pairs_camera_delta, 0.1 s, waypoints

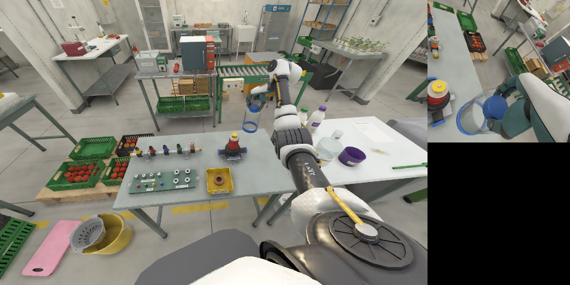R 217 -186 756, 0 69 73, -74 -49 46, 39, tips 15 19 124, 24 74 125, 6 74 125, -10 41 57, -22 41 52. Base. Head -22 46. Camera 685, 0 -69 -72

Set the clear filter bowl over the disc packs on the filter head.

position x=-60 y=+9 z=-63 rotation rx=-0.8 ry=-12.3 rz=-12.6 grip=-15 thumb thumb_x=+4 thumb_y=+39 thumb_z=-14 index index_x=-3 index_y=-22 index_z=-6 middle middle_x=-1 middle_y=-19 middle_z=-7 ring ring_x=+0 ring_y=+2 ring_z=-1 little little_x=+0 little_y=+1 little_z=-1 | base forward=+0 left=+0 turn_left=+0.0 | head pan=+0.4 tilt=+0.1
